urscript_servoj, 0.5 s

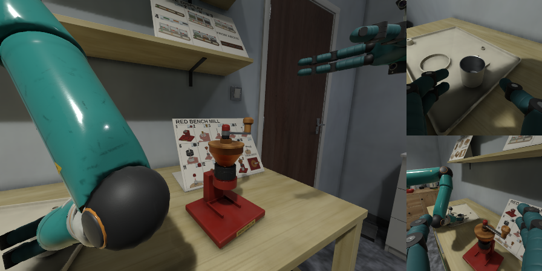R joints 48 45 9 91 121 -82 42, 489 -193 385, 11 99 -7, 99 -10 6, 126, tips 0 -75 146, 12 74 147, -12 74 147. L joints 108 34 -126 118 -110 104 86, 401 282 84, 36 82 -45, 91 -40 -2, 78, tips 0 48 145, 12 -47 147, -12 -47 147. Torso joints 478. Base. Camera 200 9 273, 99 9 -14, 9 -100 0
servoj([0.8462, 0.7932, 0.1613, 1.5887, 2.1190, -1.4388, 0.7407]) # right
rq_move(0) # right
set_thumb([0.000, -0.075, 0.146]) # right
set_index([0.012, 0.074, 0.147]) # right
set_middle([-0.012, 0.074, 0.147]) # right
servoj([1.8774, 0.5851, -2.1969, 2.0624, -1.9131, 1.8127, 1.5006]) # left
rq_move(98) # left
set_thumb([0.000, 0.048, 0.145]) # left
set_index([0.012, -0.047, 0.147]) # left
set_middle([-0.012, -0.047, 0.147]) # left
set_torso([0.478])
set_base([0.000, 0.000, 0.0000])

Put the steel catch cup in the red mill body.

servoj([0.8472, 0.7934, 0.1622, 1.5894, 2.1199, -1.4384, 0.7414]) # right
servoj([1.8133, 0.5712, -2.2620, 1.9901, -1.9812, 1.7834, 1.5079]) # left
